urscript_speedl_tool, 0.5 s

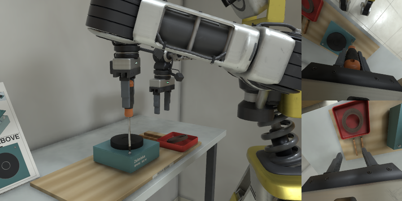R 45 235 1019, 0 100 1, -56 0 -83, 60. L -62 148 729, 1 100 0, -19 0 -98, 33. Base. Camera 368, 0 19 98, 100 0 0

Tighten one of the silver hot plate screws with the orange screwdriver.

speedl(in_tool([0.000, 0.000, 0.000, 0.00, 0.00, 0.00]), a=5) # right
rq_move(115) # right
speedl(in_tool([0.001, 0.002, 0.006, 0.00, -0.01, -1.92]), a=5) # left
rq_move(202) # left
set_base([0.000, 0.000, 0.000])
